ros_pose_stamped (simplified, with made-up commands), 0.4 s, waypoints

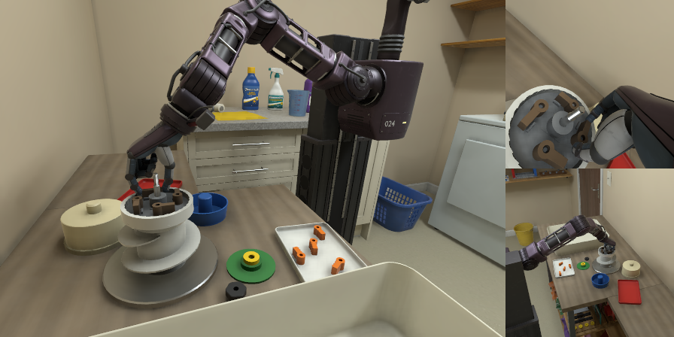R 185 -696 942, 0 0 -100, -13 -99 0, 18, tips 13 18 104, 13 61 105, 5 37 62, -8 34 56, -18 33 50. Base. Camera 645 -721 1139, -85 41 -34, 42 91 4
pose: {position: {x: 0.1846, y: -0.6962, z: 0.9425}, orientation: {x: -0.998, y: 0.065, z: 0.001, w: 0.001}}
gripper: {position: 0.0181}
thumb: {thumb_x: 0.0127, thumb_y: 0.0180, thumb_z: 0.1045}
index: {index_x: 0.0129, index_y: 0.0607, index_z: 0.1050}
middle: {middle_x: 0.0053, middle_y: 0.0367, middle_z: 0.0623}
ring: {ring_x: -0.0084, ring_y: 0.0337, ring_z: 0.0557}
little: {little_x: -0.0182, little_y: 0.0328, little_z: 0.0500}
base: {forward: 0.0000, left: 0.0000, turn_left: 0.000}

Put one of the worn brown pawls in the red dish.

pose: {position: {x: 0.1844, y: -0.6964, z: 0.9624}, orientation: {x: -0.998, y: 0.065, z: 0.001, w: 0.001}}
gripper: {position: 0.0022}
thumb: {thumb_x: 0.0137, thumb_y: 0.0284, thumb_z: 0.1024}
index: {index_x: 0.0139, index_y: 0.0508, index_z: 0.1031}
middle: {middle_x: 0.0053, middle_y: 0.0367, middle_z: 0.0581}
ring: {ring_x: -0.0083, ring_y: 0.0337, ring_z: 0.0517}
little: {little_x: -0.0166, little_y: 0.0328, little_z: 0.0468}
